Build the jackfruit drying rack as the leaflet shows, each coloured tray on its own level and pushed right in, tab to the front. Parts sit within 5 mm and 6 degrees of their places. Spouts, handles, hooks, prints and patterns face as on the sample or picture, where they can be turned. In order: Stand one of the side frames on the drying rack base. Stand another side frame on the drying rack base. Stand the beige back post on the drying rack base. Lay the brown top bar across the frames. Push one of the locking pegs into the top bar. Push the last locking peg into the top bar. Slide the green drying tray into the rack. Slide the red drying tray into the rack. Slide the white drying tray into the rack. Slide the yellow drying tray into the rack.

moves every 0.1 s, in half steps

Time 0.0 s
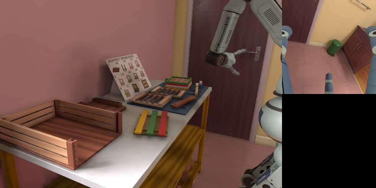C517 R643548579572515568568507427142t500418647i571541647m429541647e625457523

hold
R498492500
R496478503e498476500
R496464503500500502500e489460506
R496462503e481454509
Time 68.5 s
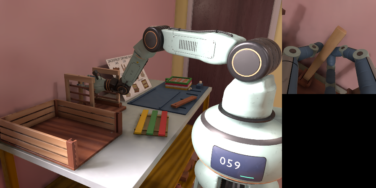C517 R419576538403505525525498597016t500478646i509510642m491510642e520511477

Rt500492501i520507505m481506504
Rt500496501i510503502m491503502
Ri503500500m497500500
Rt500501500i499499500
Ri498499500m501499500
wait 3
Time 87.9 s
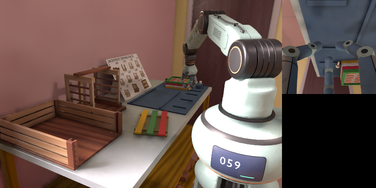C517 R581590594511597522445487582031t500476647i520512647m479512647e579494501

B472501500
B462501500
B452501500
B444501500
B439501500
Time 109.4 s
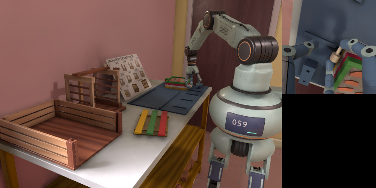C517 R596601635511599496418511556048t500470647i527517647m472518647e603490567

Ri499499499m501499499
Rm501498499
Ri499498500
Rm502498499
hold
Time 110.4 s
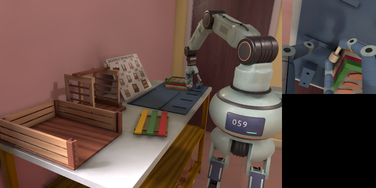C517 R595601633511599495419512558046t500469647i527515647m473515646e603489567

R486498474497512505500
R485500470495514505500m502500500
R485500470494516503500
R485500472494514503500
R485500472494514503500i498500499
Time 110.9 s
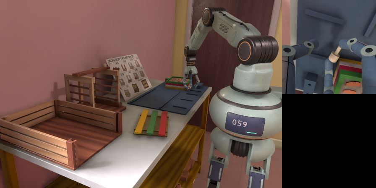C517 R591601625506599489427512568046t500469647i527515647m473515647e601486565

R486502474494512503500
R488506478494510503500
R492510485496508503500m503501500
R494514489
R497514492498502500500
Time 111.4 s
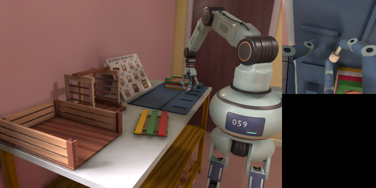C517 R588603620504599486432513572046t500469647i527515646m473516647e600485564

R497510496498502500500
R500506498i497499499
R500506500t500494500i502502499m497503499
Rt500493500i504504499m495504499
Ri505504500m494504499
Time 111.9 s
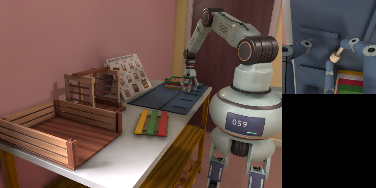C517 R588605620503599485433513573054t500464647i530518646m470518646e600486565

Rm496502500
R500498500i502501501m498500500
R500492500
R500484500
R500478500502504500500i500499500
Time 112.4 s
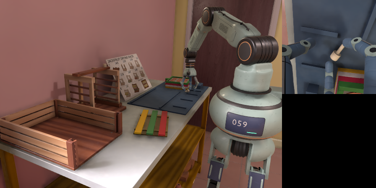C517 R588603620503599485433513573059t500463647i532520647m468519646e600485564

R500476502504508499500t500506500i495496500m504497500
R499482506506514499500t500511500i490494500m510494500
R500488510508522499500t500503500i498499500m501499500
R500492512510528498500t500504499i494497499m506497499
R498494514512532500500t500504500i496498500m503498500
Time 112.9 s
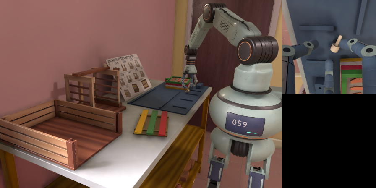C517 R588599622502600492448508585045t500470646i526515646m474515646e601481562

R499496516512532500500t500505500
R500496514510530500500m503498500
R500496510508526501500t500502499i496497499m503498499
R499498508506518501500t500499500i500499500m499500500
R499498504504510501500t500500501m500500501
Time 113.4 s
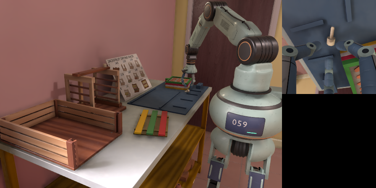C517 R588598626500600500469500595036t500474646i521512646m477513646e601479561

Rt500500501m500500501
R500500500
hold
R500502500
R500508500500504500500
R500514502502510500500
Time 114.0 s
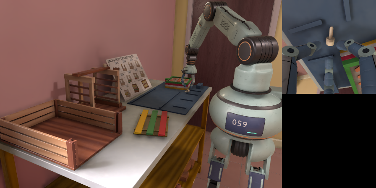C517 R588599626500600500472500596036t500474647i522512647m477513647e601479561

R499522504502512500500
R498528502500510500500
R498528502500506500500
R500526502500504500500
R500522500
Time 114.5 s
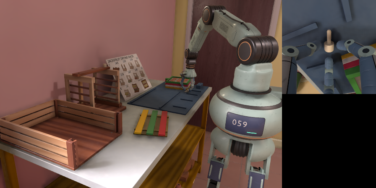C517 R587606626500600501479500598036t500474647i522512647m477513647e601484564

R500514500
hold
hold
Rt500507500i495497500m505497500
Rt500513500i490494500m511494500
Rt500513500i489494500m511494500
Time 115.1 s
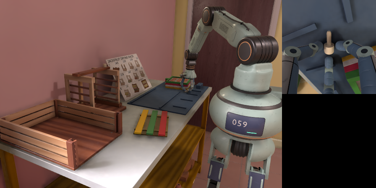C517 R587607626500600501479499598026t500480647i519510647m481511647e601485564

Rt500506500i493496500m507496500
Rt500500499i500500499m505497500
Rt500507497i493494496m504498498
Rt500511495i487491493m509495495
Rt500515494i483489491m512493492
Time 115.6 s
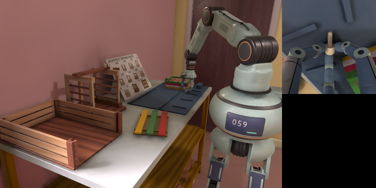C517 R587607626500600501479499598015t500485647i516511648m490506646e601485564

Rt500513494i484488491
R500496500t500511495i487489492m508495495
R500488500t500509496i489489494m506497497
R500480500
R500472500
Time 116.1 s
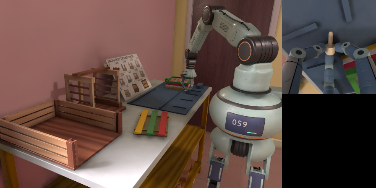C517 R587605626500600501479499598014t500485647i515511648m491506646e601483564

R500466500i489489493
R500466500
R500468500
R500476500
R500488500
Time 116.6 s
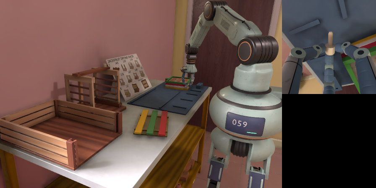C517 R587596626500600501479499598014t500485647i515511647m491506646e601478561

hold
hold
R500490500
R500480500i489488493
R500476500
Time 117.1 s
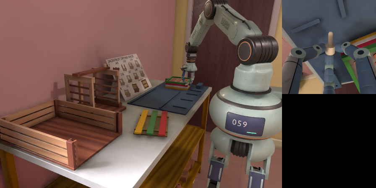C517 R587594626500600501479499598014t500485647i516511647m491506646e602476560

R500480500
R500488500
R500496500
Ri489488493m505498497
hold
hold
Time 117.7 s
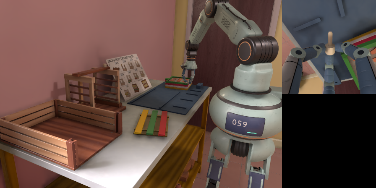C517 R587591626500600501479499598014t500485647i516511647m491506645e602474559

B504500500
B514500500
B528500500
R497496494502500500500 B541500500
B552499500
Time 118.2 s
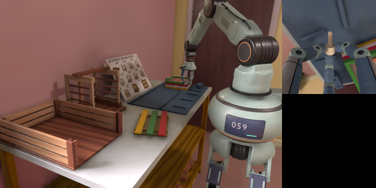C517 R583591617500600501479499598014t500485647i516511647m491506645e597474550

B558499500
B560500500
B557500500
B551499500
B541499500
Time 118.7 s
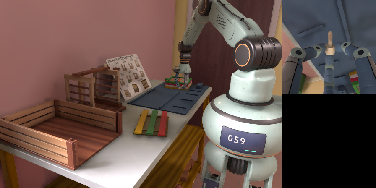C517 R568591589500600501479499598014t500485647i516511647m491506645e583474522

Rt500510495i489487493m504498498 B529500500
B515500500
hold
hold
hold
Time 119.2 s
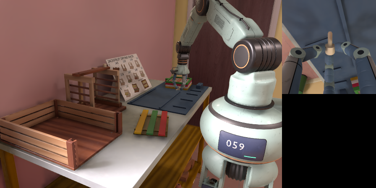C517 R565591583500600501479499598014t500485647i516510647m491506645e579474515

hold
hold
Rt500511495i488486492m505498498
hold
hold
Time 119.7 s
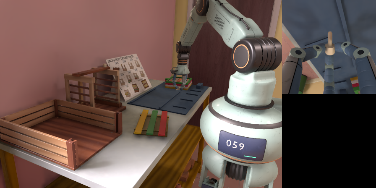C517 R564591583500600501479499598014t500485647i516510647m491506646e579474515

Rt500512494i487486491m505497497
Rm506497497
R492494499502498500500
R477484496504496501500i486485491
R458474489511494502500t500513494
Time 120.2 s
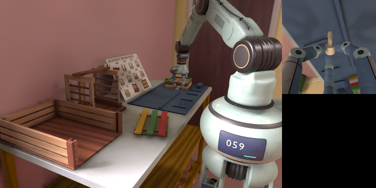C517 R562589582500600503477497597014t500485647i516510647m491506645e578473514

R441464483515490504500
R431460473519486503500i485485490m506496496
R427458465523484504500
R425456460525482504500m507496496
R426458457525482504500
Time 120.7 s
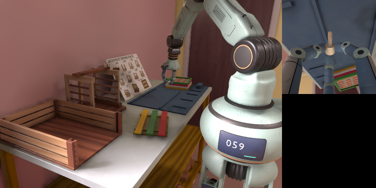C517 R544579575495598521465478591014t500485647i516510647m491506645e570460501

R426460455527482502500
R428460455526482500500
R428462455526482500500
R432464456526482500500
R437468460522482498500i485484489m506497497
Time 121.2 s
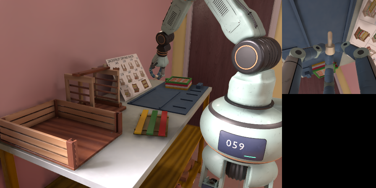C517 R524568563489589544451457576014t500485647i516510647m491506645e562450484

R443474463520484499500
R446476464520486499500
R446476464520486499500
R443474463522484496500
R432468458526482498500
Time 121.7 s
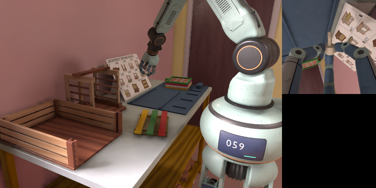C517 R508560553484580558440445558014t500485647i516510647m491506645e557447473

R426466455528482497500
R421466452530480497500
R419466452532480497500
R419466450532480497500
R421466450532480495500
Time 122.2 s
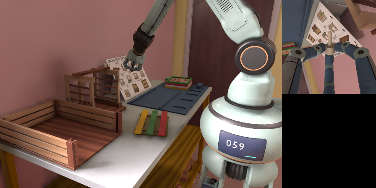C517 R486551540474562574430435529014t500485647i516510647m491506645e549447461

R421468450532482495500
R421470448532484497500
R421472448534484495500
R421474448534484495500
R421476448534484495500
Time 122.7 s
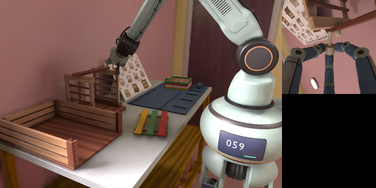C517 R464542526464539585424435498014t500485647i516510647m491506645e539452452

R421478448534484497500
R418480446536486496500t500514493m505497497
R418486446534488497500
R418490446534488497500
R425500449532490499500
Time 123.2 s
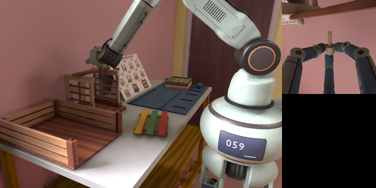C517 R442536512455513588423444469014t500485647i516510647m491506645e527464444

R433512452528492499500
R445522460522494498500
R459524472516496499500
R475518484
R491508493504498501500
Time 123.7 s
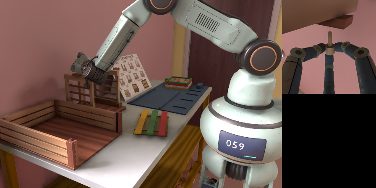C517 R428540503451497587424451456014t500485647i516510647m491506645e517478440

hold
hold
R500500502498500498500
R500504500493500497500
R500508498491500497500
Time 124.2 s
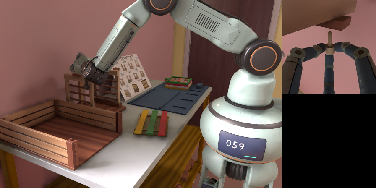C517 R428541502451498587424451456014t500485647i516510647m491506645e517478440

R500510498489500498500
R500512498489500498500
R500512500
R500512500
R500514500
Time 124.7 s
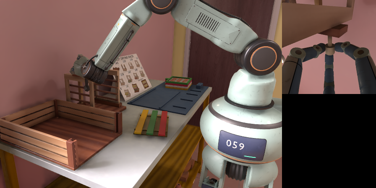C517 R428544502451504587424450459014t500485647i516510647m491506645e517478440

R500514500
R500512500
R500512500
hold
hold
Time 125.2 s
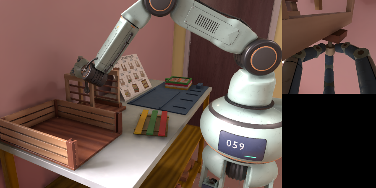C517 R428546502451504587424449459014t500486647i515511647m490506645e517479440

hold
Rt500507497i492492496m503498499
Rt500501500i499500500m500500501
Rt500498500i502501500m498501500
Rt500496500i504501500m497502500
Rt500489499i509503499m490506499
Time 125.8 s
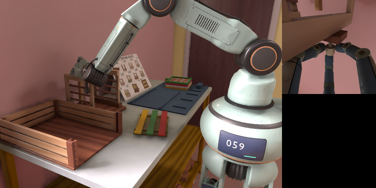C517 R428547502451504587424450459019t500483647i516513647m487508646e516479440

Rt500487499i512503499m487507500
Rt500492499i506501499m490506500
Ri501499500m495502501
Rt500501500
hold
hold
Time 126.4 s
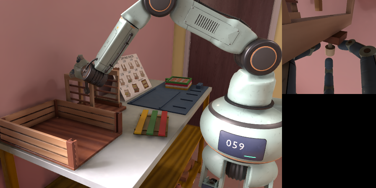C517 R428547502451504587424450459039t500473646i524514647m476513647e516479440

hold
R505498493
R508498485
R511494480
R513490478500500498500t500501500m501500500
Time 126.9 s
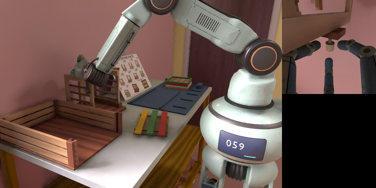C517 R430546499451505587424450459038t500473646i523514647m476513647e517478438

R511482482497500496500t500503499i495497498m505497498
R508478489495498495500t500503500i497498500m503499500
R503476495490498491500t500503499i495497498m505497498
R500476502488498488500t500501501i500500501m500500501
R499478504485496484500t500503500i496498499m504498499
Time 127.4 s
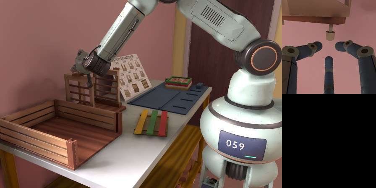C517 R431540497450515585421453461030t500477646i520511646m480511646e522470437

R499482506485496480500t500498501i502501501m498501501
R499484506482496479500t500499501m499501501
R499486506478494477500t500498500i502501501
R499486506476492476500
R501486508475492474500
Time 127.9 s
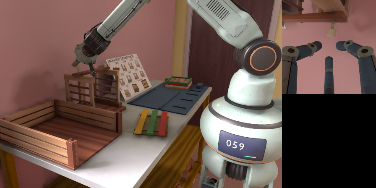C517 R431537498451541577414464465032t500476646i521512647m479512647e530460440

R499486506475490474500
R497486507475488474500
R497486509476488476500
R497488509476488476500
R495486507476488476500
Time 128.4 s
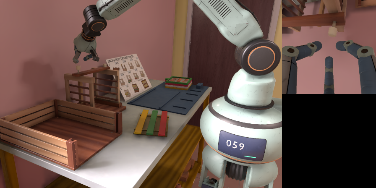C517 R430533500456567560411476462032t500476646i521512647m479512647e534455445

R495486509474488478500
R495490509474486478500
R495490509474484478500
R493492507474484480500
R491494508472484480500
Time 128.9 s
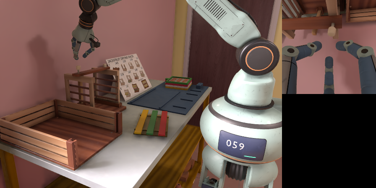C517 R429531502465586536412484455032t500476646i521512647m479512647e533459452

R491496508473484482500
R491498510475484484500
R493504507479486485500
R495510507482488487500
R495516507484490490500
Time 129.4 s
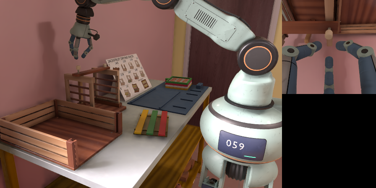C517 R427532503475596514416486447032t500476646i521512647m479512647e525472463

R497520507487492494500
R499520504491496495500
R500516502495498497500
hold
hold
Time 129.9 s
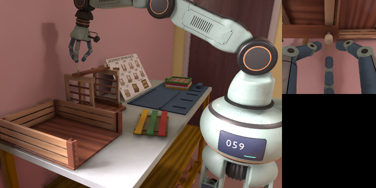C517 R427536503478597507418485445032t500476646i521512647m479512647e522480467

R500500500
hold
R500502500
R500506500
R500512500
R500520500
